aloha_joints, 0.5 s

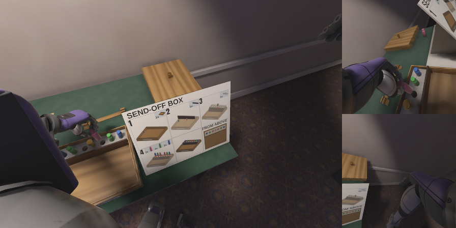R joints 100 55 -49 119 -108 104 -126, 447 -208 1255, 1 1 -100, 100 0 1, 96, tips 15 -12 123, 21 106 124, 4 106 125, -13 107 122. L joints -6 119 -54 130 130 32 -31, 240 404 920, 0 0 -100, -100 7 0, 9, tips 15 -35 124, 24 -61 125, 6 -57 125, -10 -43 56. Torso joints 508. Base. Head 18 55. Camera 107 22 1392, 54 18 -82, 31 -95 0
[-0.101, 2.070, -0.937, 2.275, 2.264, 0.553, -0.534, 0.09, 0.015, -0.035, 0.124, 0.024, -0.061, 0.125, 0.006, -0.057, 0.125, -0.010, -0.043, 0.056, 1.743, 0.954, -0.858, 2.080, -1.887, 1.822, -2.201, 1.00, 0.015, -0.012, 0.123, 0.021, 0.106, 0.124, 0.004, 0.106, 0.125, -0.013, 0.107, 0.122, 0.508, 0.000, 0.000, 0.000, 0.315, 0.962]

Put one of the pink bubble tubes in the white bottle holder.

[-0.182, 1.950, -0.865, 2.198, 2.301, 0.555, -0.625, 0.00, 0.015, -0.045, 0.121, 0.023, -0.056, 0.123, 0.006, -0.052, 0.123, -0.010, -0.043, 0.056, 1.743, 0.955, -0.858, 2.080, -1.887, 1.821, -2.202, 1.00, 0.015, -0.012, 0.123, 0.021, 0.106, 0.124, 0.004, 0.106, 0.125, -0.013, 0.107, 0.122, 0.508, 0.000, 0.000, 0.000, 0.314, 0.962]
